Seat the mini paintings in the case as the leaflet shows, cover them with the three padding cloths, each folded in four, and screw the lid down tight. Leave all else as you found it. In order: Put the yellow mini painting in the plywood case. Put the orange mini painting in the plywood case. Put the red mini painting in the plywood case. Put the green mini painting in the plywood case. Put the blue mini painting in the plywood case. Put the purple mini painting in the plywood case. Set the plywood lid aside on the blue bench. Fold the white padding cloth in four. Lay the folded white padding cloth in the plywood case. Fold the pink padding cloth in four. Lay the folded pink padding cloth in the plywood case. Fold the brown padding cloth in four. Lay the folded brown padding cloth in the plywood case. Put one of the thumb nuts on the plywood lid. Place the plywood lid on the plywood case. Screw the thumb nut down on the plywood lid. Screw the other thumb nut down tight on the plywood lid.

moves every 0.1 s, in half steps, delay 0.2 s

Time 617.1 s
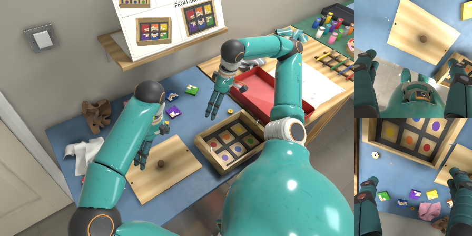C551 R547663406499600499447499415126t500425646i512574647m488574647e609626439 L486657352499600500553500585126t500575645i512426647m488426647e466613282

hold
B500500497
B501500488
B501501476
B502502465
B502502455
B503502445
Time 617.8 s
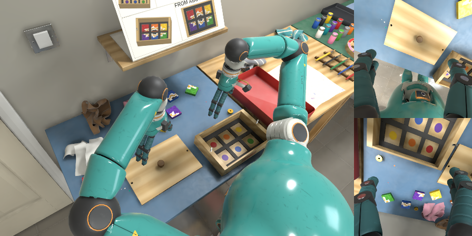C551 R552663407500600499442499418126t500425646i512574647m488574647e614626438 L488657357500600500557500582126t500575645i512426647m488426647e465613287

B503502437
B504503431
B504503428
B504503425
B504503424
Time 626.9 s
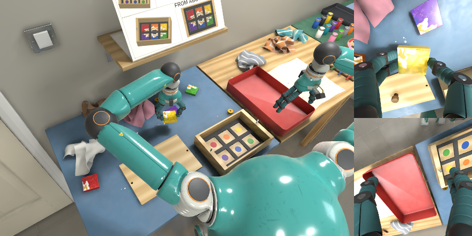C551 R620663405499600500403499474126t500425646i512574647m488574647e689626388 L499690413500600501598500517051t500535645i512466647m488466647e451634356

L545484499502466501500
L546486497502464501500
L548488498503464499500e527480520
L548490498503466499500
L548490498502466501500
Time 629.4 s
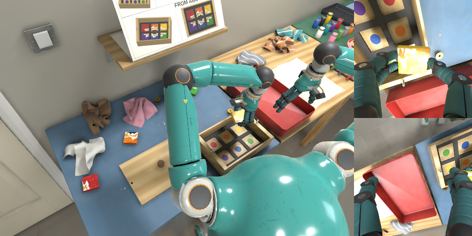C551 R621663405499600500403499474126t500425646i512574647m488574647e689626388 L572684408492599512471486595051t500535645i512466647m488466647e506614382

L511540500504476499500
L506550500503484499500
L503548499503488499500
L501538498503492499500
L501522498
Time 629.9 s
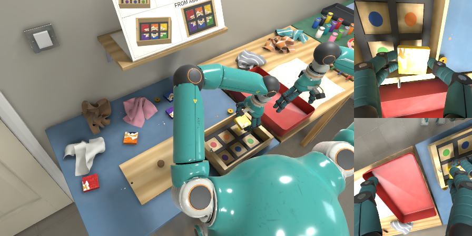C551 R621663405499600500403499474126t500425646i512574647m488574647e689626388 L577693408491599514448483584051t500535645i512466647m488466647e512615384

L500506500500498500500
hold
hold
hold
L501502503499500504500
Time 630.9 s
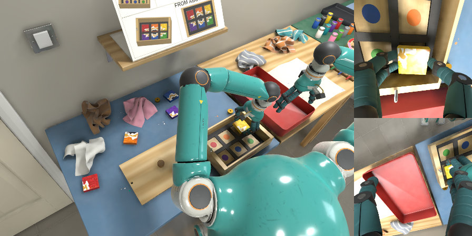C551 R621663405499600500403499475126t500425646i512574647m488574647e689626388 L578699409484598512445481581051t500535645i512466647m488466647e517618385

L501512503
L500512500
L500510500
L500510500
L500500500
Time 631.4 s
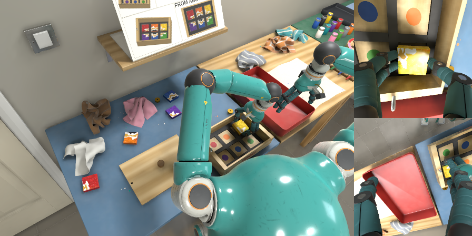C551 R620663405499600500403499474126t500425646i512574647m488574647e689626388 L578702409480597510444480581051t500535645i512466647m488466647e521621386

hold
hold
hold
hold
hold
hold
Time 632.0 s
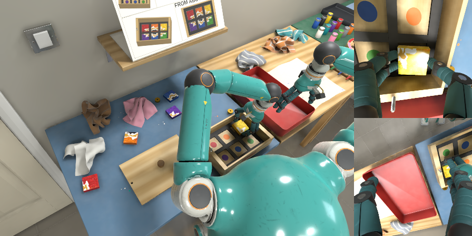C551 R620663405499600500403499474126t500425646i512574647m488574647e689626388 L578702409480597510444481581051t500535646i512466647m488466647e521621386

L498500499501500498500
L497500497503500497500
L497502497503500497500
L498504499
L498506499501500498500
L500500500500500500500
hold
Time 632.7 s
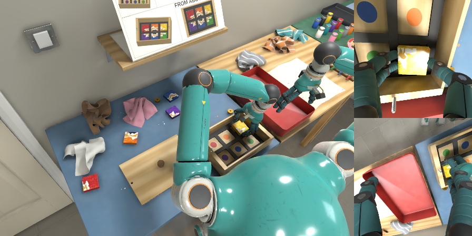C551 R620663405499600500403499474126t500425646i512574647m488574647e689626387 L577702409482598511444480581051t500535646i512466647m488466647e520620386

L500500500
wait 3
Lt500491498i500507499m500507499
Lt500496500i500503500m500503500
Lt500501500i500499500m500499500
Lt500502500i500498500m500498500
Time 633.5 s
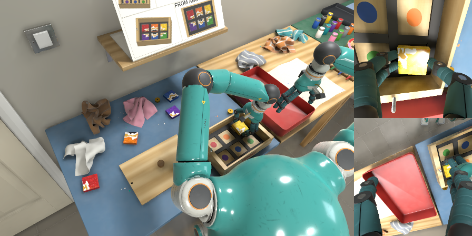C551 R620663405499600500403499474126t500425646i512574647m488574647e689626388 L577702409482598511444480581051t500535645i512466647m488466647e519620386

Lt500503500i500497500m500496500
Li500497500
hold
Lm500497500
Lm500497500
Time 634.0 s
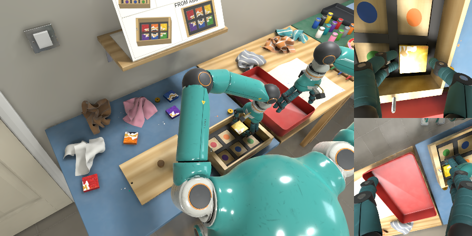C551 R620663405499600500403499474126t500425646i512574647m488574647e689626388 L577702409482598511444480581058t500539646i512463647m488464647e519620386

Lm500497500
hold
Lm500497501
hold
Lm500497501
Lm500496500
hold
L498496499499502496500
L498488499499502491500
L499484502497502490500m500501500
L499484502496502492500m500502500
L500490500498500495500
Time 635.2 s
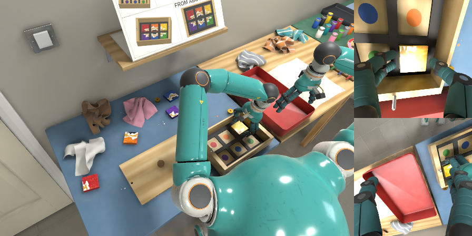C551 R621663405499600500403499474126t500425646i512574647m488574647e689626388 L577701409485598511444483581060t500539646i512462647m488460647e517620386

Lm500502500
L500500500
hold
Lt500497500i500503500m500502500
L500502500498500495500t500489500i500511500m500511500
L502504501493502491500t500488500i500512500m500512500
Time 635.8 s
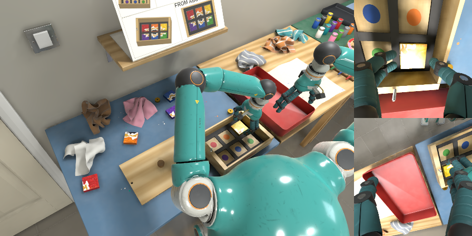C551 R620663405499600500403499475126t500425646i512574647m488574647e689626387 L577699409490599509444486582059t500539646i512462647m488462647e514620386

L501504503491502488500t500487500i500513500m500512500
L501502503493500489500t500497499i500503499m500502499
L502502501496500494500t500494498i500505498m500504499
Lt500497500i500503500m500505500
Lt500496500i500504500m500503500
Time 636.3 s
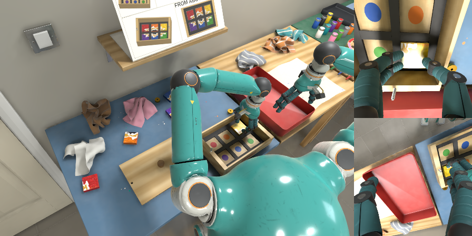C551 R620663405499600500403499474126t500425646i512574647m488574647e689626388 L577700409497600504444495583033t500525646i512476647m488474647e510623387

Lt500494499i500505499m500504499
Lt500499500i500501500m500500501
Lt500501500m500501500
Lt500503501
Lm500501500
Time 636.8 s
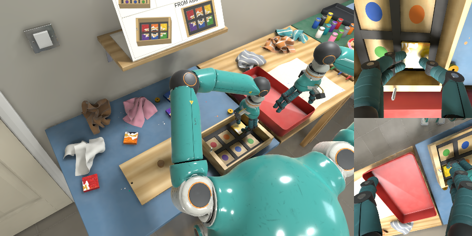C551 R620663405499600500403499474126t500425646i512574647m488574647e689626388 L578700409498600503444496583024t500520645i512480646m488478647e510623387

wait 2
L500504500
L500506500
L500508500498500499500
L500508500
L500508500
L500500500
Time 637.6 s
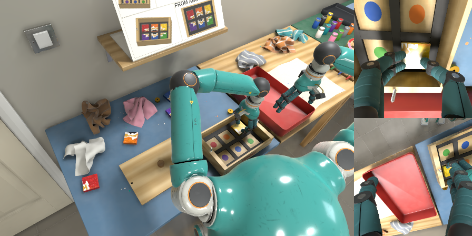C551 R620663405499600500403499474126t500425646i512574647m488574647e689626388 L578701409498600503444496583026t500522645i512479646m488479646e510624388

hold
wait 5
L499500497
hold
L499502497
hold
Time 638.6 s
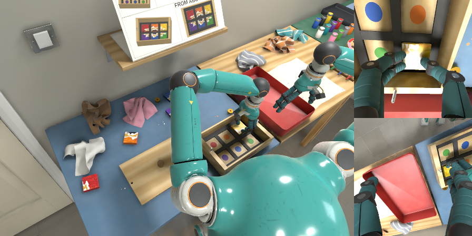C551 R620663405499600500403499474126t500425646i512574647m488574647e689626388 L578701409498600503444497583026t500522645i512479646m488479646e509624388

L496502499m500499501
L497502497
hold
hold
Lm500498501
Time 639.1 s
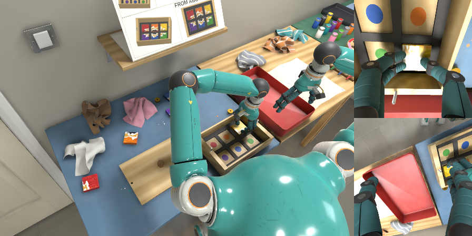C551 R620663405499600500403499474126t500425646i512574647m488574647e689626388 L577701408498600503444497583025t500522645i512479646m488480646e509624387

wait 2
L500496500502498501500t500508500i500491500m500488501
L501492498t500517500i500483500m500477500
L505490493503500503500t500521500i500478500m500474499
L510492489505500504500t500516500m500484499
L514496486505500504500m500494500
L514500484503500503500
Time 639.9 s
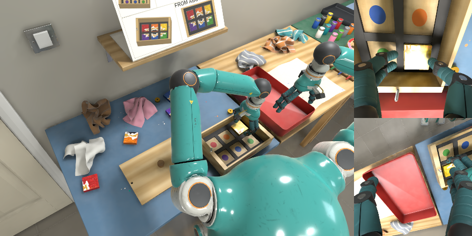C551 R620663405499600500403499474126t500425646i512574647m488574647e689626388 L578699407497600505444494582062t500539646i512462647m488458647e510622387

L515502482504500501500m500501500
L514502484504500501500
L513502488
L510502489
L510502491
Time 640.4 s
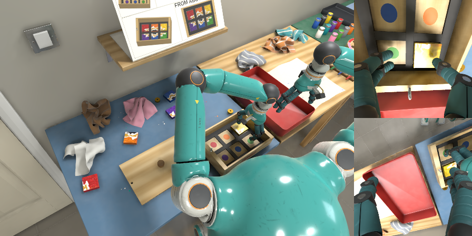C551 R620663405499600500403499474126t500425646i512574647m488574647e689626388 L582699403494599508444490582072t500545646i512456647m488456647e514620386

L506502494
L503502497
hold
hold
hold
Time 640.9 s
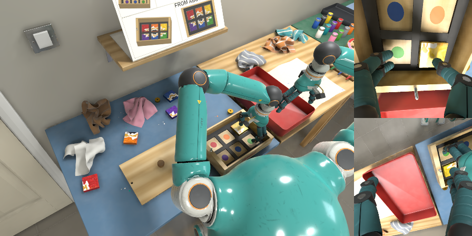C551 R620663405499600500403499474126t500425646i512574647m488574647e689626388 L583700401495600508444490582072t500545646i512456647m488456647e516620386

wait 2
L500502500502500501500
L500506500
L502506501
L502508501
L500508500
L501508498
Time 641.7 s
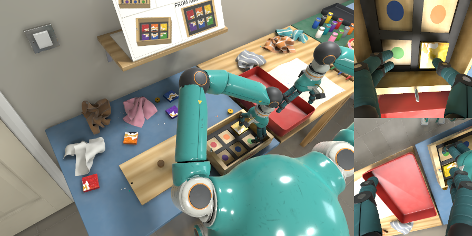C551 R620663405499600500403499474126t500425646i512574647m488574647e689626388 L584701401494599509444489582072t500545646i512456647m488456647e517620386

L501508498
L500508500
L500508500
L500500500
hold
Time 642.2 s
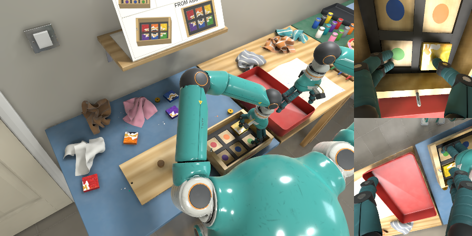C551 R620663405499600500403499474126t500425646i512574647m488574647e689626388 L584703401494599510444489582072t500545646i512456647m488456647e517621386

hold
hold
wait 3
L498500499
L496502499
hold
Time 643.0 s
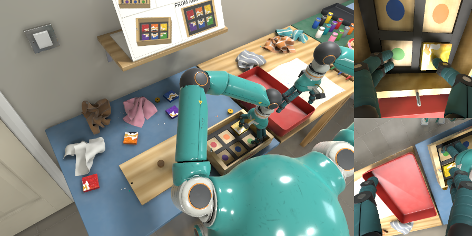C551 R620663405499600500403499474126t500425646i512574647m488574647e689626388 L584703401494599509444489582072t500545646i512456647m488456647e517621386

L499502497
L499500497
L497500497
hold
hold
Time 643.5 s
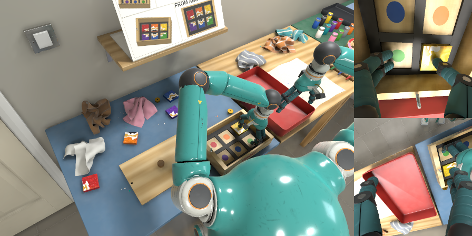C551 R620663405499600500403499474126t500425646i512574647m488574647e689626388 L583703401494599509444489582072t500545646i512456647m488456647e517621386

L498502499
hold
hold
hold
L500478500498500499500t500502500i500498500m500498500
L497456501496498499500
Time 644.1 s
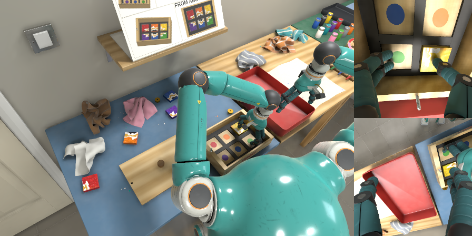C551 R620663405499600500403499474126t500425646i512574647m488574647e689626388 L583703400494599509444489582072t500545646i512456647m488456647e516621386

L490440505494494498500
L480434508493492495500
L461440509493488495500
L440450508493484495500
L428460506495484496500
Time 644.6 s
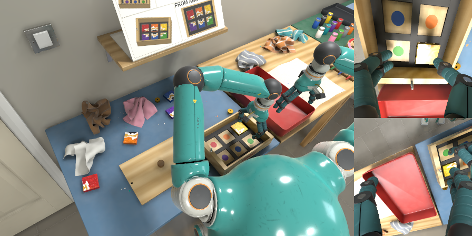C551 R621663405499600500403499474126t500425646i512574647m488574647e689626387 L580691401496600505441494580075t500547646i512455647m488455647e511617384

L421470506496484499500
L418478504496482499500
L416484504496482499500
L415492499498482499500
L416498497499482502500e433496461
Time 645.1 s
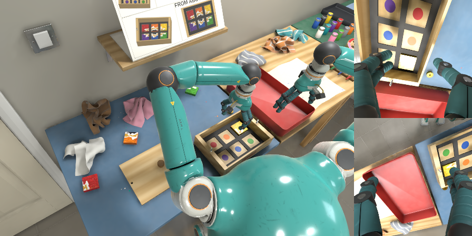C551 R621663405499600500403499474126t500425646i512574647m488574647e689626387 L561681402500600501428499570075t500547646i512455647m488454647e491614378

L417500495499482502500
L418502492499482502500
L417504489499482502500
L415502488500482500500
L417502489500484500500
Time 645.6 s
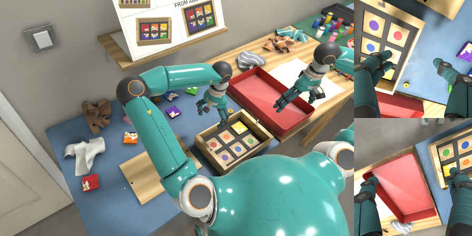C551 R621663405499600500403499474126t500425646i512574647m488574647e689626387 L537680401500600500417500556075t500547646i512455647m488454647e472614367

L417504489499484502500
L417504487499484502500e450514444
L417504487500484500500e453514441
L417504487500484500500e458516440
L416508486499482502500
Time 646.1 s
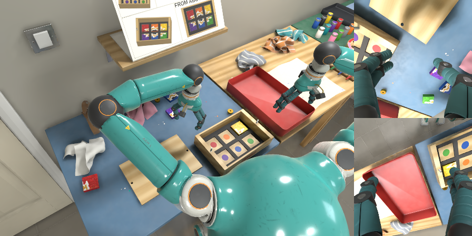C551 R620663405499600500403499474126t500425646i512574647m488574647e689626387 L514681398500600500409500542075t500547646i512455647m488454647e455619352

L417508489499482502500
L417508489499484502500
L418510492500484500500
L417512495502484501500
L416512497501482503500
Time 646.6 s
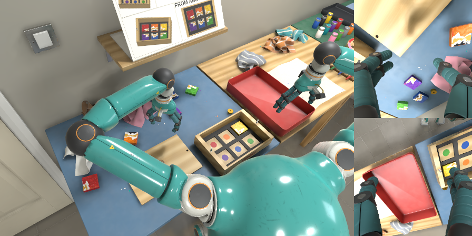C551 R620663405499600500403499474126t500425646i512574647m488574647e689626387 L491683394500600499404500527075t500547646i512455647m488454647e444625336

L419516500499482502500
L428528506499484502500
L436538507499486502500
L449540507500490500500
L459538507500492500500
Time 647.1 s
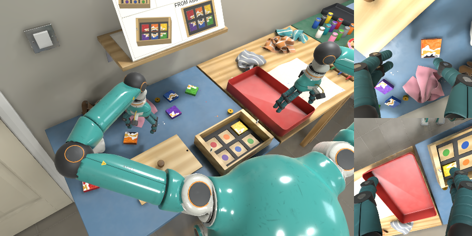C551 R620663405499600500403499474126t500425646i512574647m488574647e689626387 L468688394500600500401500511075t500547646i512454647m488454647e440631325

L468534507502494501500
L476526506502494501500
L487514502
hold
hold
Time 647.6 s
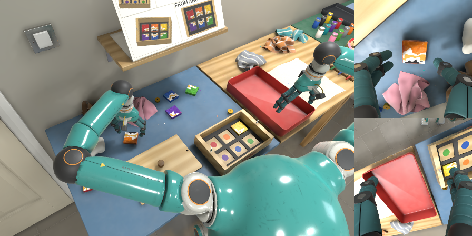C551 R620663405499600500403499474126t500425646i512574647m488574647e689626388 L457698395500600500400500503075t500547646i512455647m488454647e438635324

hold
L502508501
L502516501
L501522498e501498503
L501524498e502494501
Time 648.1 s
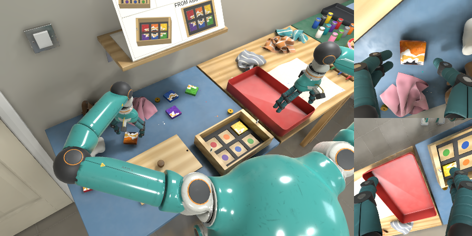C551 R620663405499600500403499474126t500425646i512574647m488574647e689626388 L457699395500600500400500503075t500547646i512455647m488454647e438635324

L503522499e499502502
L503520499500498500500e499504502
L501518498
L500512500
L500508500
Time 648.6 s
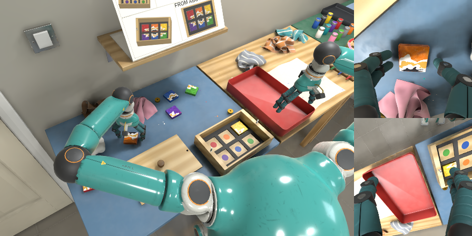C551 R620663405499600500403499474126t500425646i512574647m488574647e689626388 L457705395500600500400500502075t500547646i512455647m488454647e438635324

hold
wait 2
Lt500495500i500505500m500505500
hold
Li500505500m500505500
Lt500495500i500505500m500505500
